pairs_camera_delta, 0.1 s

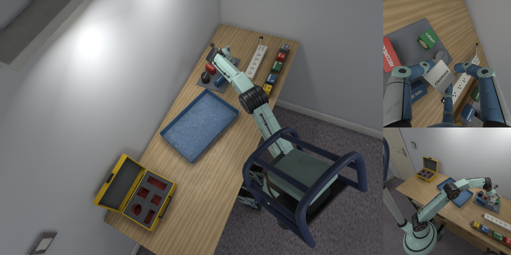R 220 -444 1390, 39 -27 88, 90 -11 -43, 50, tips 0 -37 147, 21 12 143, -31 22 146. Base. Camera 2085, -14 -42 -90

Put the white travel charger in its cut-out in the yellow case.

position x=-20 y=-1 z=-53 rotation rx=-0.1 ry=-2.1 rz=-2.7 grip=-16 thumb thumb_x=+0 thumb_y=+12 thumb_z=-3 index index_x=-1 index_y=-1 index_z=+0 middle middle_x=+10 middle_y=-13 middle_z=-3 | base forward=+0 left=+0 turn_left=+0.0
